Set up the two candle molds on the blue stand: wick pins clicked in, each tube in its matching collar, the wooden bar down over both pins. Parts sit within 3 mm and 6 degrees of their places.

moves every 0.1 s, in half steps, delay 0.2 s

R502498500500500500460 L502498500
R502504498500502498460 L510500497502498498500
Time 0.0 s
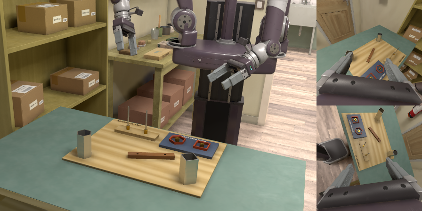C522 R476590615520584450455463419094e504484646 L557597555419550468467507594094e613504597

R503512496499508496460 L521504493505496495500
R505522495499514494482 L538506487510492489500
R505532493499520492500 L555510479512488485500
R506542489497526490500 L561510478514488484500
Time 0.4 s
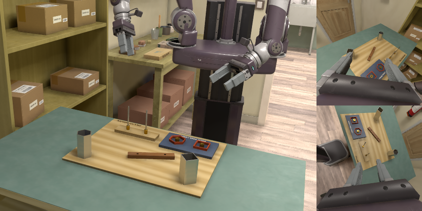C522 R476591614520584449451464421036e502485646 L560598554422553468465505594094e613504597

R504550484496530485500 L553510481512488485500
R504554484496532485500 L542508486510490489500
R504554484498534486500 L532506490507494491500
R506554487498534486500 L519502492505496495500
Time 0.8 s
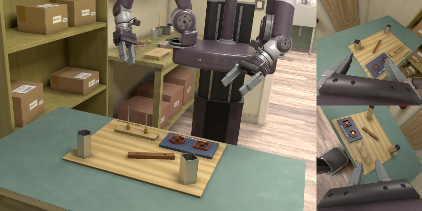C522 R476601611518581444433468433036e494490646 L571600549430563466457501590094e617500597

R506554487496532485500 L508500497
R504554486496534485500
R504554486496534485500
R504554486498534486500
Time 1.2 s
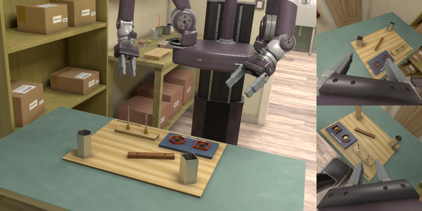C522 R477614608512578438416476452036e483499645 L574601548433567467455500589094e618499596

R504556484498534486500
R504554484496532485500
R504552486496532485500
R504550488498532486500
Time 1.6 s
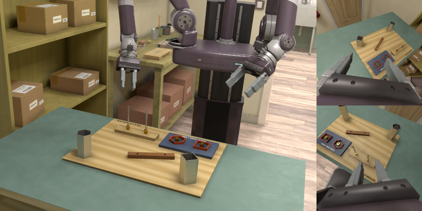C522 R478626604506575434404486476036e474512643 L574601548433567467455500589094e618499596

R504548488498530488500
R503538490497524490500
R503526494499516494500
R503514496499510496500
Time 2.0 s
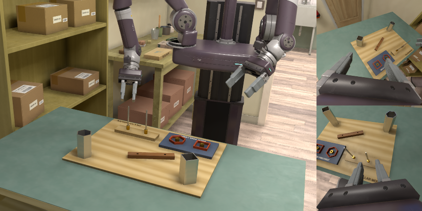C522 R478638601499574432400497498036e469525640 L574601548433567467455500589094e618499596

R502506498498506498500
R502502500500504500500
hold
hold
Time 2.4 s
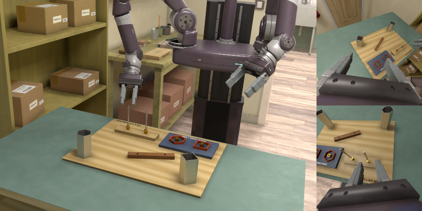C522 R478641601496573432400500505036e467531639 L574601548433567467455500589094e618499596

R502498500
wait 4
R504498501 L504498503
hold
hold
R502500500
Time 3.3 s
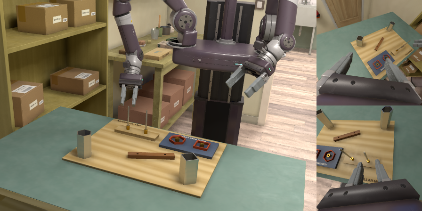C522 R479641600496573432400500506036e468531639 L574601548433567467455500589094e618499596

R505510495
R508526485
R510544471502500498500
R511554463
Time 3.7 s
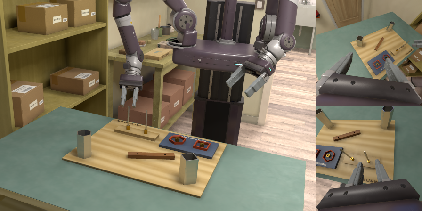C522 R479643599496573432400499505036e467532638 L575600548433567467455500589094e618499596

R509546465
R504532470
R503520480
R504510488
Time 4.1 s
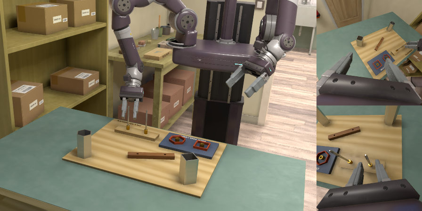C522 R481653592497574433400500505036e467542628 L574601548433567467455500589094e619499596

R503502494
hold
hold
hold
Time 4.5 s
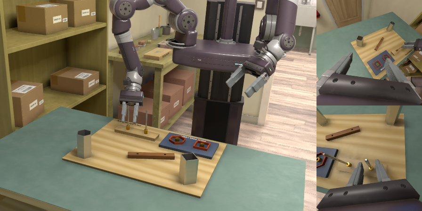C522 R481656589497574433400500505036e468545623 L574600548433567467455500589094e618499596

R502498502500500500464
hold
hold
hold
hold
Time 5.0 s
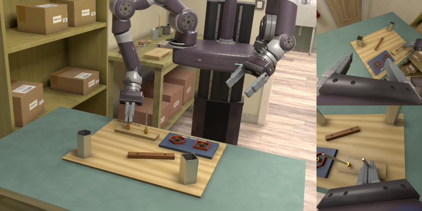C522 R480656589496574433400500506005e468545623 L574601548433567467455500589094e618499596

hold
R504488501
R504472501
R509450495500496500500
R516430488500494500500
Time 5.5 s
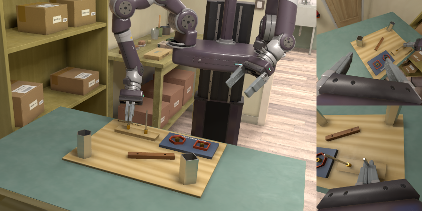C522 R480654589496574433400500506005e468544623 L574601548433567467455500589094e618499596

R525414477500490500500
R537408465498484500500
R548410456498478500500
R557416451498474500500
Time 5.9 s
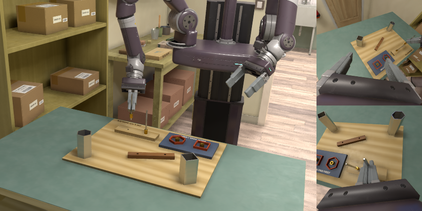C522 R484639586500575434400500500005e474530621 L574601548433567467455500589094e618499596

R569426449500472498500
R580442446500470498500
R590456448498468500500
R599470451498466500500
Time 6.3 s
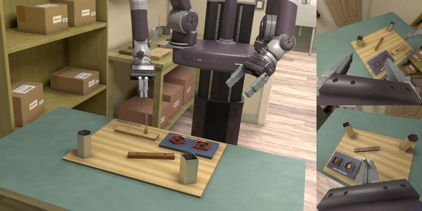C522 R497622575512575435402500481005e488511615 L575601548433567467455500589094e618499596

R607488458498464498500
R610502464498464498500
R606520474498466498500
R605534482498468498500
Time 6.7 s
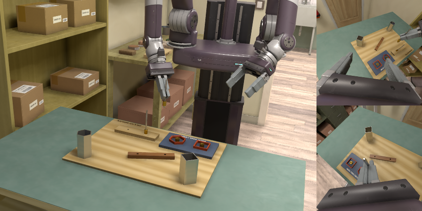C522 R518618565528575440410500457005e503505606 L575601548433567467455500589094e618499596

R600548489498472498500e549552438
R593560496498474500500e547564434
R581568501498478500500e546572444 Le500500498
R568570503500482498500
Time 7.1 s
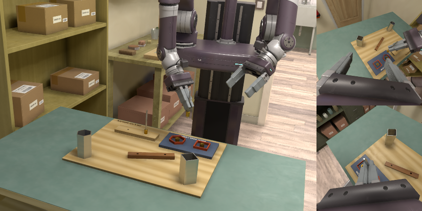C522 R540627561541575448421500439005e514513595 L575601548433567467455500589094e618499596

R552562505500486498500
R535544507498490500500
R522528505498494500500
R512516504500496500500
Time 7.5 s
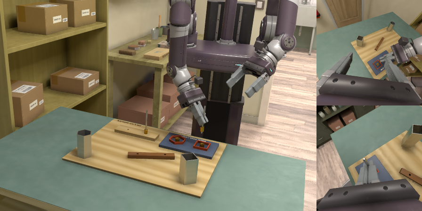C522 R553640561548574453430501429005e523527584 L575601548433567467455500589094e618499596

R506508503
hold
hold
hold
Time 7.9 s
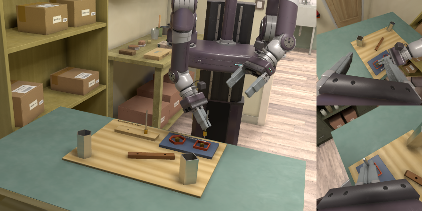C522 R555644562549574454431501427005e526532582 L575601548433567467455500589094e618499596

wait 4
R500500502
hold
R499498504
hold
R500498502
hold
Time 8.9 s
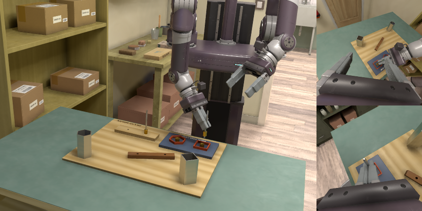C522 R555644562549574454431501427005e526532582 L575601548433567467455500589094e618499596

R498504502
R496508501
R496508501
R496508501
R496508503e495510505
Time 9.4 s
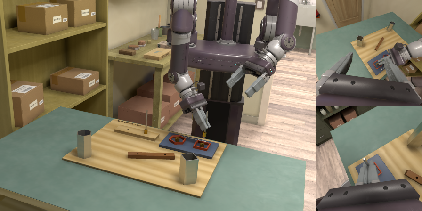C522 R555645562549574454431501427005e525533582 L575601548433567467455500589094e618499596

R496508503e495510507 Le502502502
R496508503e496510503 Le500500498
R498508502e498510502 Le499498494
R500510500e499510504 Le499500494
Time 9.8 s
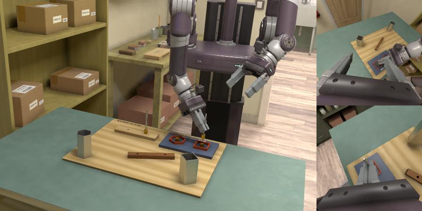C522 R554647562549574454431501427005e524536582 L575601548433567467455500589094e619499597

R500508500
R500508502
R499508504
R499508504
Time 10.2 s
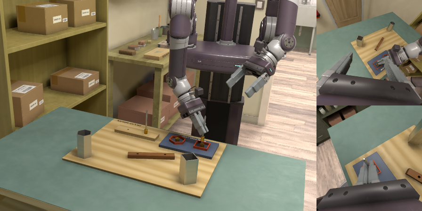C522 R553650562549574454431501427005e524538583 L575601548433567467455500589094e618499596

R500508502
R500510502
R500510502
R500508502
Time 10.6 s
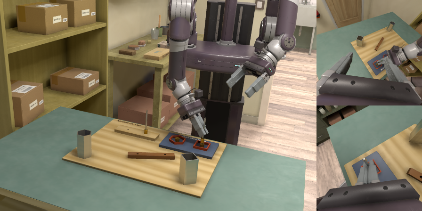C522 R554652562549574454431501427005e524540582 L575600548433567467455500589094e618499596

R497510504
R499514504
hold
hold
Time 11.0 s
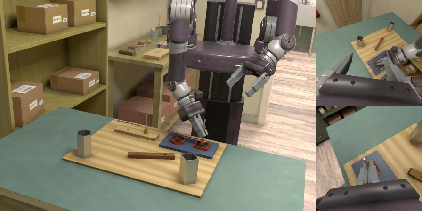C522 R553653562550573454431501427005e523542582 L575600548433566467455500589094e618499596

R500520502
R500524502
R498528502
R498530502
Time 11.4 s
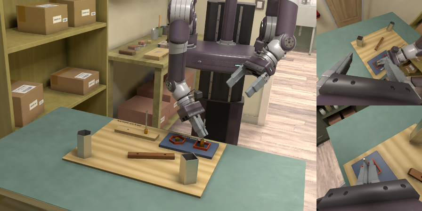C522 R554653562550573453431500427005e523542582 L575600548433566467455500589094e618499596

hold
hold
R498522502
R500514502
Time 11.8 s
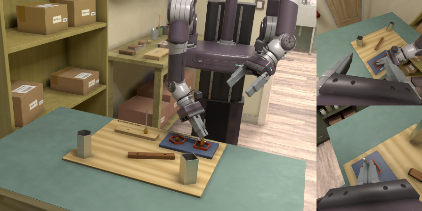C522 R554653562550573453432500427005e523543582 L575600549433566467455500589094e618499596

R500504502
R500496502
R498494502
hold
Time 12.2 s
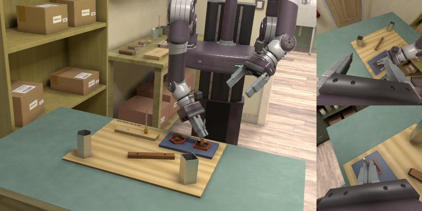C522 R554653562550573453431500427005e523542582 L575601548433567467455500589094e618499596

hold
R499494504
R499494504502500502531
R499496504
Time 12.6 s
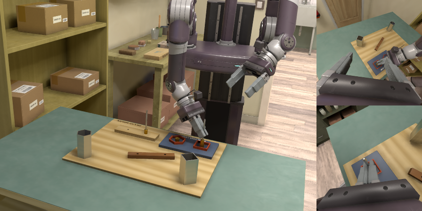C522 R553653562550573453431501427005e523542582 L575600548433567467455500589094e618499596

R499498504
hold
R500502502502500502500
hold
